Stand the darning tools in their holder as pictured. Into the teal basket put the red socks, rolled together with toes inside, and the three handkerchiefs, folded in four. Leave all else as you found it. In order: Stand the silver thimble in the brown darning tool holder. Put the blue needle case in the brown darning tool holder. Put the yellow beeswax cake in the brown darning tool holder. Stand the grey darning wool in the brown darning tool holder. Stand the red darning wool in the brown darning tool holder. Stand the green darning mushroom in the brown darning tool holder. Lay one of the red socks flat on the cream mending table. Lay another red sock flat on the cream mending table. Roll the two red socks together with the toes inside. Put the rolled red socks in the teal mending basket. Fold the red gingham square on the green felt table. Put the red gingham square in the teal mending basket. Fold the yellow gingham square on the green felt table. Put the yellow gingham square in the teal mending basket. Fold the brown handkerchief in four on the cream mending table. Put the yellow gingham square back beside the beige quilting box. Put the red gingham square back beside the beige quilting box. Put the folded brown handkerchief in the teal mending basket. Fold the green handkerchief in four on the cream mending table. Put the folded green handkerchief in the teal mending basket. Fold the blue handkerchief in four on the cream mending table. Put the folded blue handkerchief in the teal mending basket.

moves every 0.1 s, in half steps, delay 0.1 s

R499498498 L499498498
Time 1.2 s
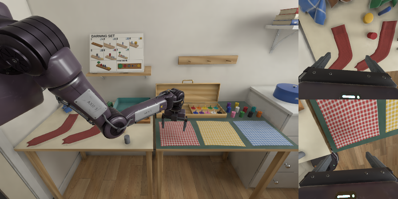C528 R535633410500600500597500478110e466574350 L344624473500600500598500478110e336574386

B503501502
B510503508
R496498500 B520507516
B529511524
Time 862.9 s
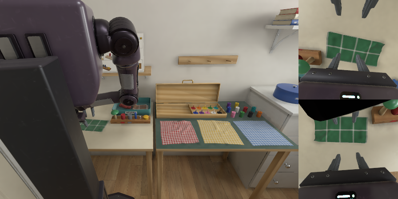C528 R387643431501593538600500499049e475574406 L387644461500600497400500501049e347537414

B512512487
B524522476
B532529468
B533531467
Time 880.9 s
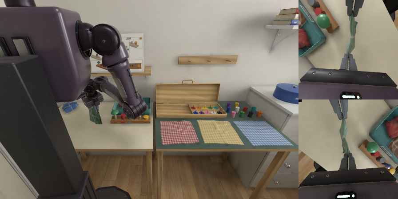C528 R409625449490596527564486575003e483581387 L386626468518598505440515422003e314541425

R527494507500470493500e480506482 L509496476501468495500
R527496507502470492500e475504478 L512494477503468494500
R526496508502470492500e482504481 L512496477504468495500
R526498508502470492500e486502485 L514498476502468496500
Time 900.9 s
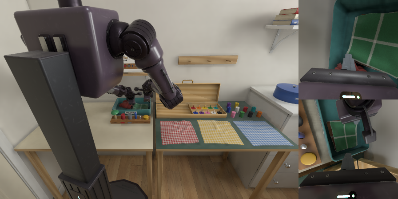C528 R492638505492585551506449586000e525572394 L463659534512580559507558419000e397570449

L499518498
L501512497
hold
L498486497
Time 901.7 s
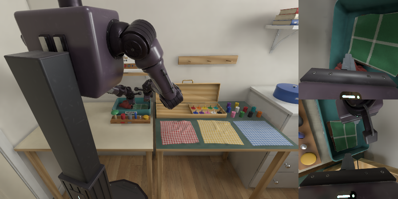C528 R492638505492585551506449586000e525572394 L463657533512580559507558419000e394571449

L497450463493502500500
L495470473
L498490489
hold
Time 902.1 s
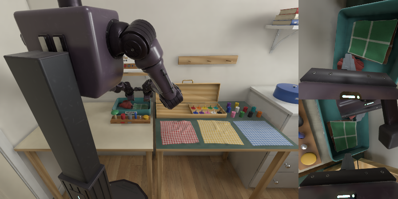C528 R492638505492585551506449586000e525572394 L462647527513583555506554416000e385573446

L500498500
L500494496
R499494491 L498482473498500501500
R498488485 L497470448497500499500
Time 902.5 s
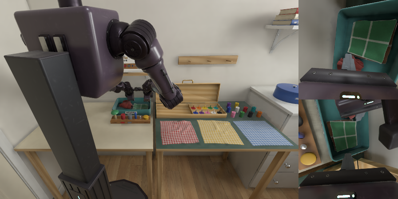C528 R492638505492585551506449586000e525572394 L462647526513583555507554416000e385573446

R499486482 L495466436497500499500
R499490482 L496468435497500499500
R499492487 L498472434498500497500
R501492490 L498476434498500497500
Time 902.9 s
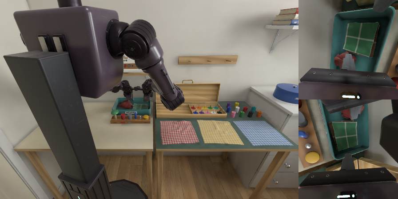C528 R492636502492585552506449586000e527572391 L462640514513584553507552415000e377575441

R501490486 L498478434498500497500
R497488476 L499476436498500497500
R498480457 L498472434
R499474443497500499500 L498472434497502499500
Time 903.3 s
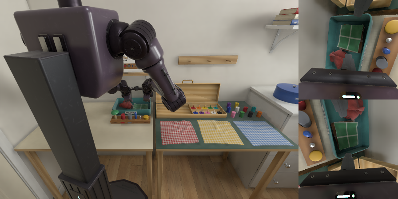C528 R492634498492585552506449586000e528572388 L462635500516584551508551414000e370575437

R500476433496500500500 L499476431494502501500
R499482431493498500500 L499482431494500501500
R498488429491498501500 L498488429493500500500
R498490429491500501500 L498490429491502501500
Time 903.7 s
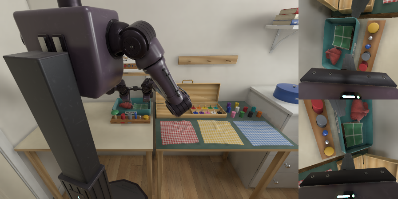C528 R492630485492587549506452587000e532572378 L461630485516586548508548413000e365575436

R497492428491500501500 L500492428491502501500
R497492432493498500500 L498492434493502500500
R499494459495500499500 L498494457
R498498485497500499500 L500498484498500501500
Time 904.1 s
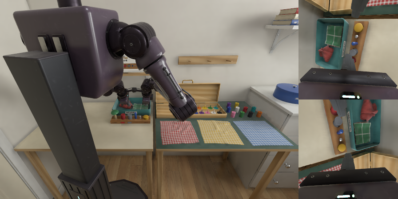C528 R492628470491590544505457590000e534570369 L461628470517589543506542410000e363574435

hold
hold
hold
hold
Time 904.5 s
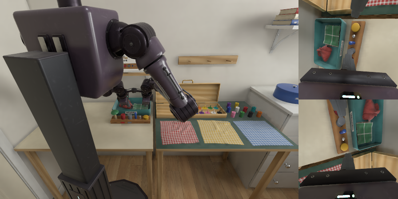C528 R492628468491590542505458591000e534570368 L461628468516589542506542409000e363574435

hold
hold
hold
R499500498
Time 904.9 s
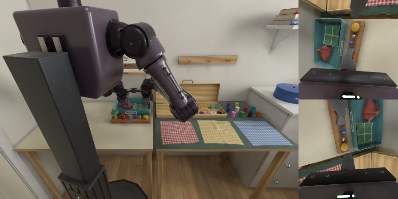C528 R492627468491590542505458591000e534570368 L461628468516589542506542409000e363574435

L499498498
hold
B499503504
B495513517
B489527535
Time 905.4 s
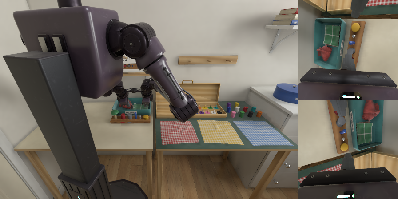C528 R491628468491590542505458591000e534570368 L461628468516589542506542409000e362574434

B483539550
B480546559
B479549563
B480546560
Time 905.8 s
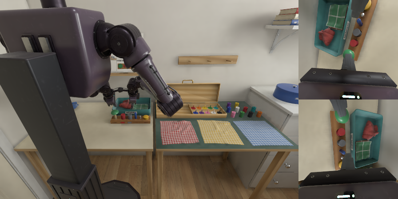C528 R461628473485590541492458590000e517571381 L431628470510589544519542411000e337574422

B483539550
B488528537
B494514520
hold
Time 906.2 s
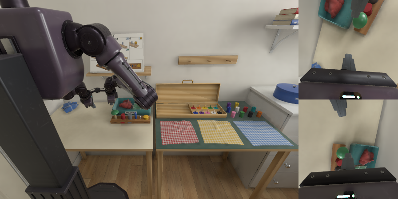C528 R425627474480590538478458588000e497570391 L396628465504589545533542415000e313574405

hold
hold
hold
hold
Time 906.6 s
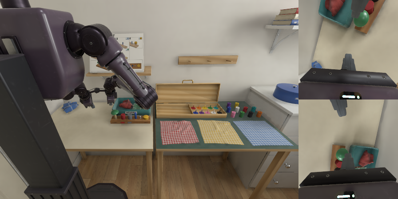C528 R426628474479590538478458588000e496570392 L397628466502589545533542415000e312575403

hold
R498498497
hold
hold
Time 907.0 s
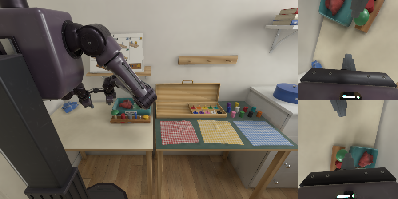C528 R424627474479590538477458588000e496570392 L395628465503589545533542415000e312574403

hold
hold
R498500497500502504500
R500502500497506511500e508496498
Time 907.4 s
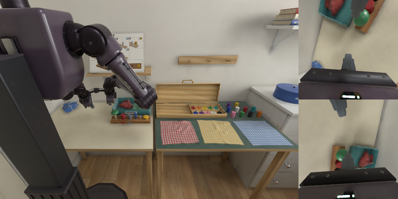C528 R425627474479590538478458588000e496570392 L396628465503589545533542415000e312574403

R504502502497510518500e513490499
R506502506496514525500e520486495
R509500507496518533500e524484490
R510494508496520537500e528480488
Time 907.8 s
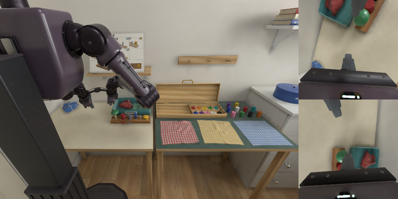C528 R425628475470588538490458590000e499568391 L395628465503589545533542415000e312574403

R514488512496520540500e531474489
R517482513493520544500e533470490
R521472516495520547500e533468490
R526464517495518547500e535468489
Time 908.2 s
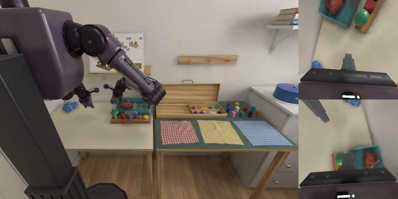C528 R429626478451577540516463591000e506563388 L395628465503589545533542415000e312574403

R530456515495514547500e532466491
R529448513497510546500e530466492
R528446509497508541500e526466494
R528444504496504537500e523468496
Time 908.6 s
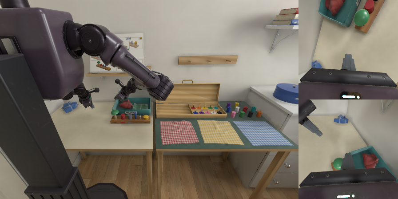C528 R435617482432558545538476589000e513555385 L396628465503589545533542415000e312574403

R526446501497502534500e519472496
R522454498497500530500e515478498
R518462499499500522500e512482500
R512472497499498514500e507488500
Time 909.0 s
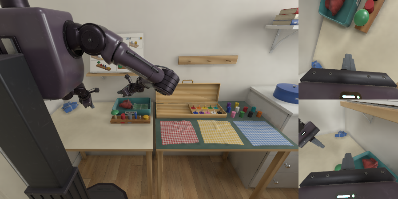C528 R441606482420540545544489589000e518548384 L396628465503589545533542415000e312574403

R505482497501498509500e504494502
R501492497500500504500
hold
hold
